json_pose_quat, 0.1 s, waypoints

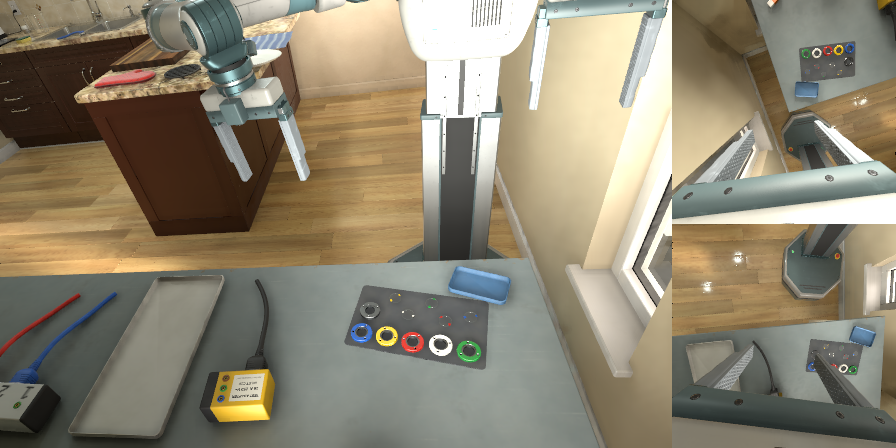R 558 -333 274, -5 9 -99, 10 99 9, 112. L 501 157 367, 0 1 -100, -5 -100 -1, 110. Camera 1155 -20 656, -74 -26 -62, -22 96 -14
{"right": {"position": [0.558, -0.333, 0.274], "rotation": [0.030, -0.050, -0.997, -0.046], "gripper": 0.112}, "left": {"position": [0.501, 0.157, 0.367], "rotation": [0.003, -1.000, 0.023, -0.002], "gripper": 0.110}}

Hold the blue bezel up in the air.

{"right": {"position": [0.557, -0.328, 0.260], "rotation": [0.064, -0.103, -0.988, -0.092], "gripper": 0.103}, "left": {"position": [0.499, 0.156, 0.367], "rotation": [0.001, -1.000, 0.027, 0.001], "gripper": 0.098}}
